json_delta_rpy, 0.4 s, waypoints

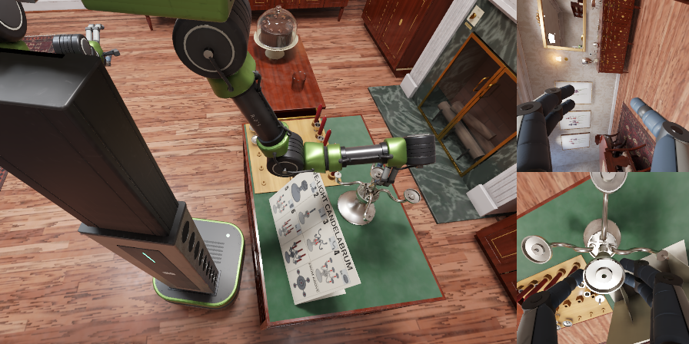R 181 -720 1056, -1 1 -100, -100 7 1, 48, tips 0 -33 145, 12 32 146, -12 34 147. L 501 325 1233, 95 24 -18, -17 -4 -98, 80, tips 0 49 146, 12 -48 147, -12 -48 147. Base. Camera -347 -345 1817, 53 5 -85, 12 -99 2

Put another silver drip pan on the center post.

{"right": {"position": {"x": -1.5, "y": -10.9, "z": -11.1}, "rotation": {"roll": 0.3, "pitch": 0.3, "yaw": 0.0}, "grip": 0.26, "thumb": {"thumb_x": 0.0, "thumb_y": 18.4, "thumb_z": -4.5}, "index": {"index_x": 0.0, "index_y": -13.8, "index_z": -2.8}, "middle": {"middle_x": 0.0, "middle_y": -16.8, "middle_z": -3.3}}, "left": {"position": {"x": -0.1, "y": 0.3, "z": -0.1}, "rotation": {"roll": -0.1, "pitch": 0.0, "yaw": 0.0}, "thumb": {"thumb_x": 0.0, "thumb_y": 0.2, "thumb_z": 0.0}, "index": {"index_x": 0.0, "index_y": 0.0, "index_z": -0.4}, "middle": {"middle_x": 0.0, "middle_y": 0.0, "middle_z": -0.4}}, "base": {"forward": -0.2, "left": 0.0, "turn_left": 0.0}}
